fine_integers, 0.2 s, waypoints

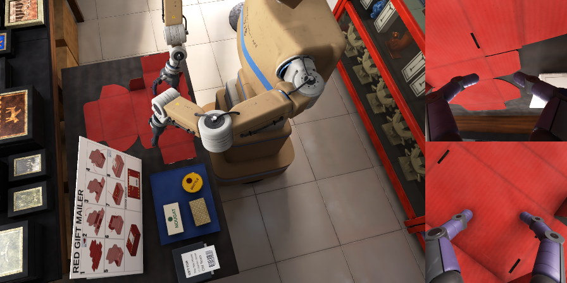R 442 -20 18, 38 29 -88, 61 -79 0, 76, tips 0 -46 146, 0 46 146. L 505 150 58, 26 -16 -95, 23 97 -10, 50, tips 0 33 134, 0 -33 135. Base. Camera 441 700 1191, -13 -38 -92, -97 23 4
44236,-2008,1837,-27507,-9356,-6976,7595,0,-4639,14604,0,4616,14626,50537,15024,5843,3130,28342,-1854,5023,0,3349,13392,0,-3334,13461,0,0,0

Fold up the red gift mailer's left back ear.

44167,-2105,1163,-27500,-9378,-6830,7490,0,-4687,14547,0,4549,14763,50987,15653,4896,2977,28360,-1859,4408,0,3549,13492,0,-3134,13061,40,-61,5
